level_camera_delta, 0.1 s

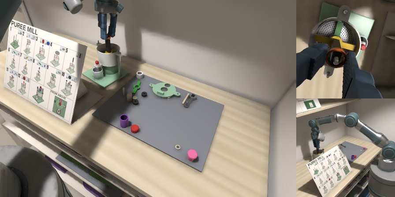R -178 344 778, -8 99 -10, -61 -13 -78, 30. Base. Camera 546, 4 68 73, 100 -6 0

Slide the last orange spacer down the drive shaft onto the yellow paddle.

R500506500501500499498 B500500500
